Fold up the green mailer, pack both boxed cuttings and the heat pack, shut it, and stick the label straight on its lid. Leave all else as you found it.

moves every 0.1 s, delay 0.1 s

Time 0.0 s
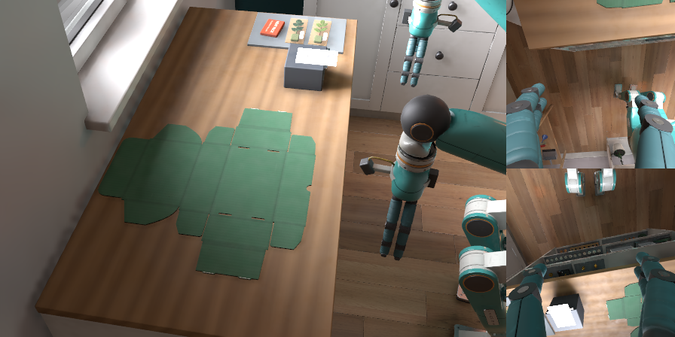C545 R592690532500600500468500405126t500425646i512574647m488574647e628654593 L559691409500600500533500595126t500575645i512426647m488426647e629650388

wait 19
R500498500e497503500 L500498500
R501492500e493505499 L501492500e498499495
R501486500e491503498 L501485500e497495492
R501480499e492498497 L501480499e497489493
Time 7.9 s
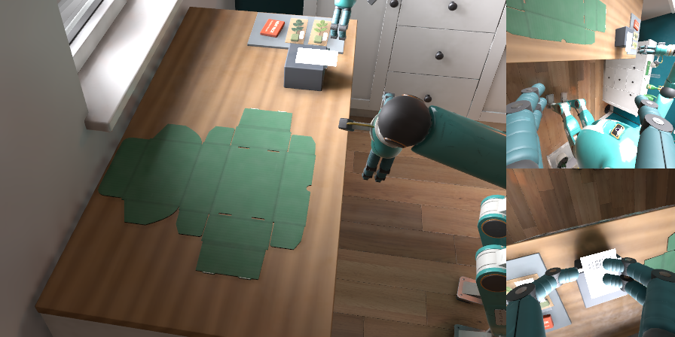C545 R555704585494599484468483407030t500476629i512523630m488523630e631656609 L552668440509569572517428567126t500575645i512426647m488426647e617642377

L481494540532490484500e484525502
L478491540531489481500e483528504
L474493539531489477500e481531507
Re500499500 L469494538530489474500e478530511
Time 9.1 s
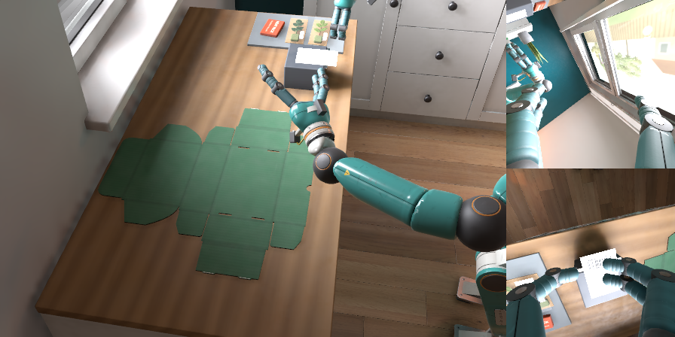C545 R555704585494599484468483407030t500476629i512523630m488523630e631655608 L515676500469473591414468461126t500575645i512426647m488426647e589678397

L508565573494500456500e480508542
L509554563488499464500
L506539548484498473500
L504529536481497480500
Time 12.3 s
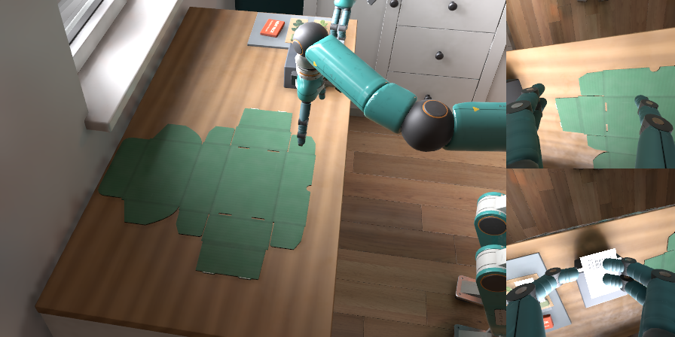C545 R555704585494599484468483407030t500476629i512523630m488523630e631655608 L528709505506598516468517407126t500575645i512426647m488426647e573660439

B501501501
B505505502
B510511505
L498501499 B516517507
B520522509
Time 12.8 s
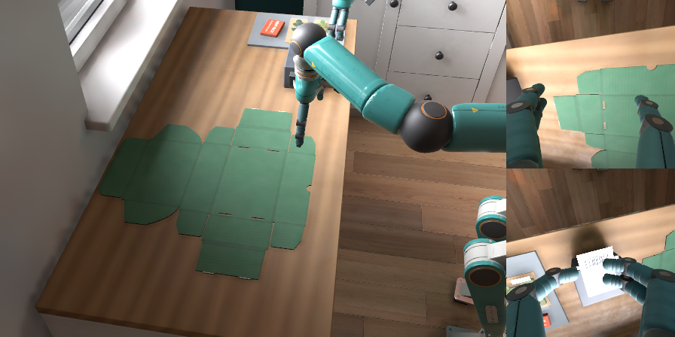C545 R551704582494598484469483407030t500476629i512523630m488523630e625655605 L524708502505599516469517407126t500575645i512426647m488426647e569660434

B524526511
B527529513
B530532514
B532535515
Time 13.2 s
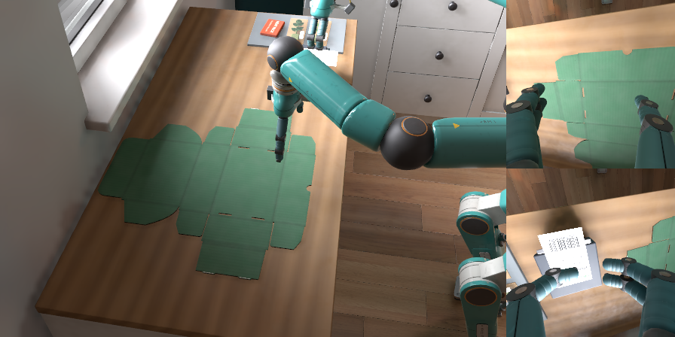C545 R536704571495599484472483406030t500476629i512523630m488523630e611655597 L512709490505598517472517406126t500575645i512426647m488426647e560660425

B533536516
B534536516
B534536515
B532535515
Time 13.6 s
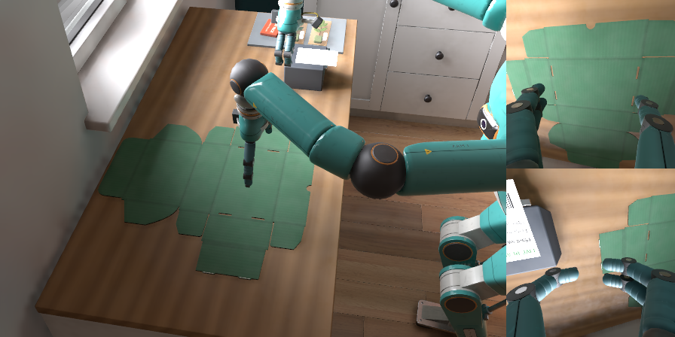C545 R511704551496599483477483404030t500476629i512523630m488523630e582655579 L491709469504598517477518404126t500575645i512426647m488426647e541660404

B531534515
B528531513
B525527511
B521523510
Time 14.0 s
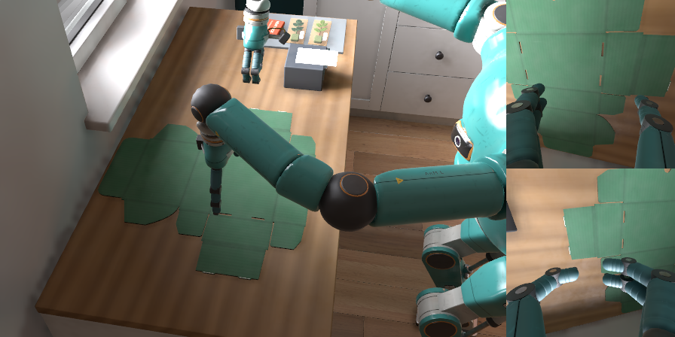C545 R494704535497599483480483403030t500476629i512523630m488523630e566655568 L477709452504598517480518404126t500575645i512426647m488426647e531660392

B517518509
B513513506
B508508503
hold
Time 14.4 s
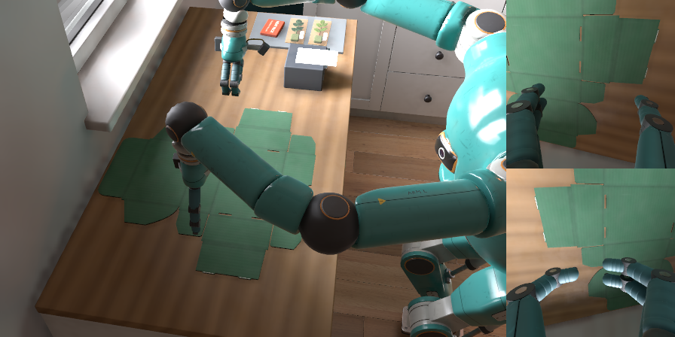C545 R482704524497599483483483403030t500476629i512523630m488523630e553655559 L467709441503598517483518403126t500575645i512426647m488426647e523660382

hold
R501501501 Lt500499500i500501500m500501500
R498511500 L500503500t500491500i500509500m500509500
R496524500 L498507499t500488500i500512500m500512500
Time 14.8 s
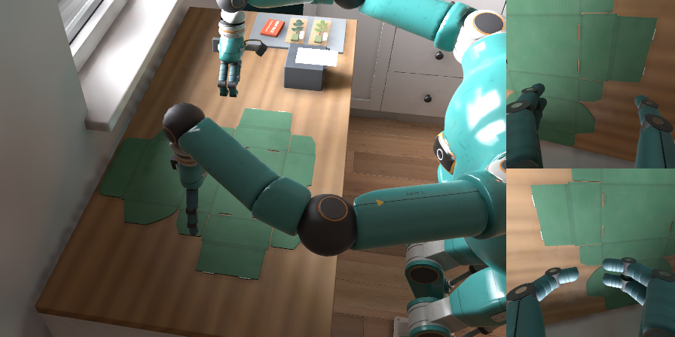C545 R482705524497599483483483403030t500476629i512523630m488523630e553656559 L468709441503598517483517403126t500574646i512427647m488427647e523660382

R495537501 L498510500t500489500i500511500m500511500
R495545502 L499510500t500492500i500511500m500511500
R496547501 L499512500t500494500i500511500m500511500
R498543500e500519499 L498515500t500494500i500511500m500511500
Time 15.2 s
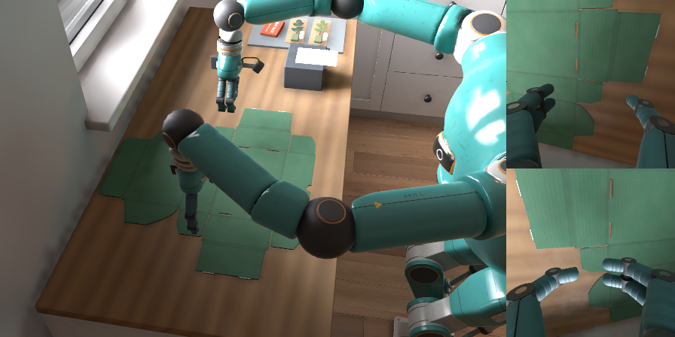C545 R480719524497599483483483403030t500476629i512523630m488523630e552663558 L467712441503598517483517403104t500561646i512441647m488441647e523662382

R499533500e500513499 L498517500t500494500i500511500m500511500
R500522500 L498518500t500493500i500511496m500511496
R500514500 L499519499t500492499i500511491m500511491
R500511500 L499520499t500492499i500513485m500513485
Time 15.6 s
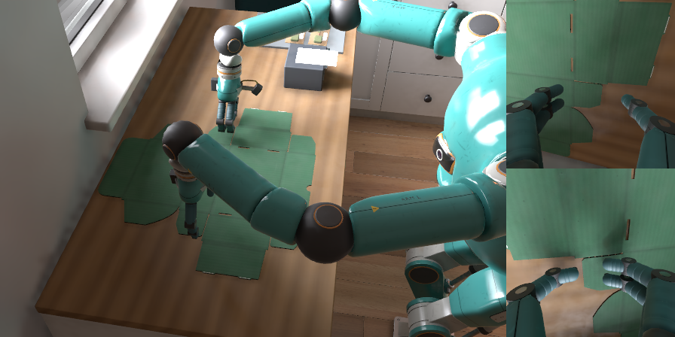C545 R479733524497599483483483403030t500476629i512523630m488523630e552670557 L466719441503598517483517403082t500554646i512455646m488455646e522666382

R500506500 L499518500t500491497i500511488m500511488
L500516500t500491493i500511493m500511493
L500514500t500491489i500509497m500509497
L500513500t500488487i500503499m500503499
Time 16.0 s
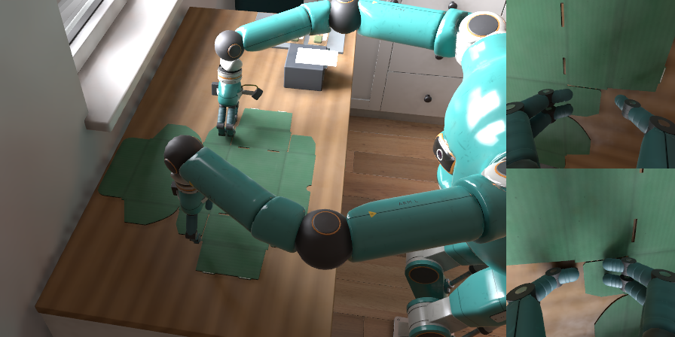C545 R479736524497599483483483403030t500476629i512523630m488523630e552671557 L466727440503598517483518403055t500542643i512470632m488470632e522670382

Rt500499501 L499511500t500490491i500504500m500504500
L499508500t500492495
L500506500t500494499i500502500m500502500
L500505500t500498501
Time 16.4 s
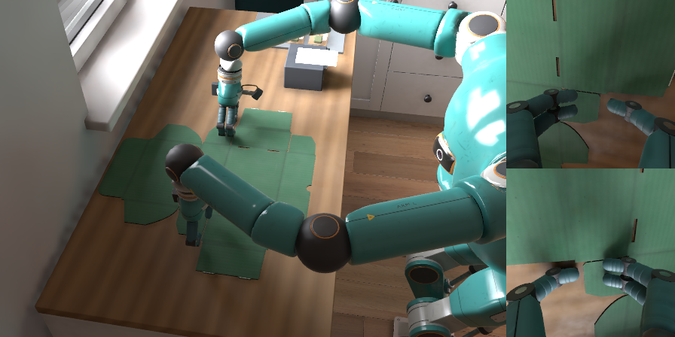C545 R479736525497599483483483403030t500476629i512523630m488523630e552671557 L466732440503598517483517403037t500529630i512476631m488476631e523672383

Rt500499502 L500504500t500496500
L500504500
L500504500
Rt500498502 L500504500
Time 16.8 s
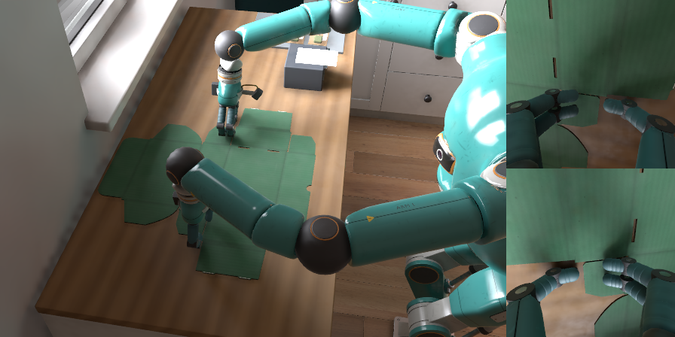C545 R479736524497599483483483403030t500476629i512523630m488523630e552671557 L466734440503598517483517403031t500525630i512477631m488477631e523673383

L499504500
L499504500
hold
L500501500
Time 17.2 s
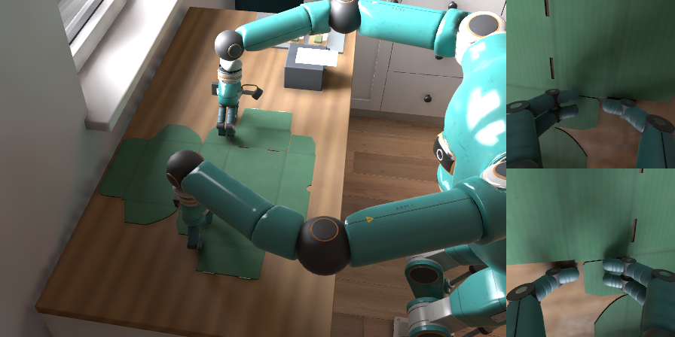C545 R479736524497599483483483403030t500476629i512523630m488523630e552671557 L466736440503598517483517403031t500524629i512477631m488477631e523674383

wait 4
L499500500
hold
Rt500497501 L499500500
hold
hold
Rt500498502
